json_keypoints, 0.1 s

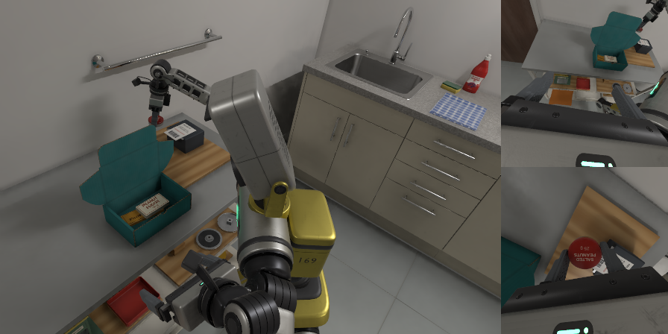R 419 -567 940, 14 -1 -99, 3 -100 1, 57. L 236 229 1117, 57 -62 -54, -74 -68 -1, 110. Base. Camera 184 581 1676, -11 -77 -63, -99 4 13
{"right": {"points": [402.6, -566.8, 1058.6, 418.3, -528.9, 939.4, 420.7, -606.0, 940.2]}, "left": {"points": [166.7, 303.3, 1181.5, 187.8, 185.0, 1116.8, 283.4, 273.0, 1117.7]}, "base": [0.0, 0.0, 0.000]}

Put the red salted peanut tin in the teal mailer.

{"right": {"points": [361.3, -540.1, 1071.6, 371.9, -504.2, 952.7, 383.9, -570.2, 952.8]}, "left": {"points": [166.3, 303.4, 1181.5, 187.5, 185.0, 1116.9, 283.2, 273.1, 1117.8]}}
